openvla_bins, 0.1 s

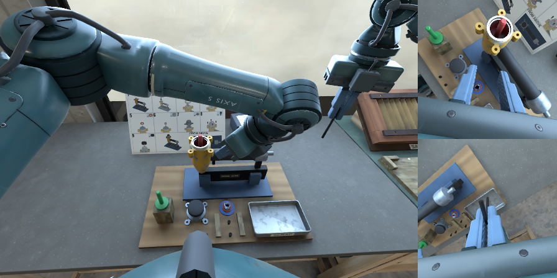R 304 -62 424, -1 74 67, 94 23 -25, 4. L 42 25 437, -41 35 84, 69 -49 54, 33. Base. Head -3 42. Camera 593, 0 -74 -67

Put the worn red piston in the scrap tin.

128 128 128 128 128 128 1 119 119 135 129 126 127 66 128 128 128 128 128
